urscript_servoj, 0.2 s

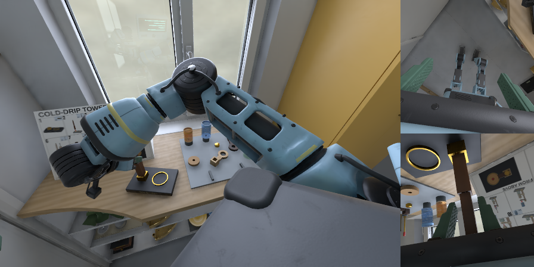R joints 134 12 -120 94 -107 95 -47, 578 -156 150, 43 -59 -69, 81 59 0, 36. L joints 130 27 -62 114 -62 115 -84, 350 105 351, 0 0 -100, 0 -100 0, 110. Torso joints 422. Base. Head -48 36. Camera 165 -65 515, 54 -60 -59, -74 -67 0
servoj([2.3422, 0.2013, -2.0983, 1.6334, -1.8653, 1.6555, -0.8118]) # right
rq_move(173) # right
servoj([2.2673, 0.4706, -1.0793, 1.9832, -1.0737, 2.0037, -1.4598]) # left
rq_move(0) # left
set_torso([0.422])
set_base([0.000, 0.000, 0.0000])
set_head([-0.8398, 0.6285])

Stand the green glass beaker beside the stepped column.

servoj([2.3839, 0.1686, -2.0489, 1.6573, -1.8071, 1.7154, -0.7951]) # right
set_base([0.000, 0.000, -0.0002])
